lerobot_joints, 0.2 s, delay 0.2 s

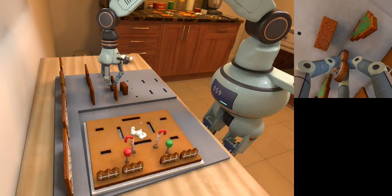R joints 20 51 79 12 48 -28, 557 -169 56, 0 13 -99, 100 0 0, 5, tips 0 -14 146, 7 6 144, -7 6 144. Torso joints 311. Base. Camera 706 514 447, -36 -75 -55, -92 37 10
{"j1.pos": 19.5, "j2.pos": 50.7, "j3.pos": 79.1, "j4.pos": 12.0, "j5.pos": 48.4, "j6.pos": -27.7, "grip.pos": 4, "thumb_x.pos": 0.0, "thumb_y.pos": -13.5, "thumb_z.pos": 145.8, "index_x.pos": 7.2, "index_y.pos": 5.9, "index_z.pos": 143.7, "middle_x.pos": -6.8, "middle_y.pos": 5.9, "middle_z.pos": 144.0, "t1.pos": 310.8, "forward.pos": 0.0, "left.pos": 0.0, "turn_left.pos": 0.0}

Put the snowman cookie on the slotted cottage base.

{"j1.pos": 19.5, "j2.pos": 47.2, "j3.pos": 79.9, "j4.pos": 11.6, "j5.pos": 51.0, "j6.pos": -26.8, "grip.pos": 0, "thumb_x.pos": 0.0, "thumb_y.pos": -5.6, "thumb_z.pos": 141.4, "index_x.pos": 2.4, "index_y.pos": 0.9, "index_z.pos": 140.7, "middle_x.pos": -0.9, "middle_y.pos": -0.1, "middle_z.pos": 139.9, "t1.pos": 310.8, "forward.pos": -0.1, "left.pos": 0.0, "turn_left.pos": 0.0}
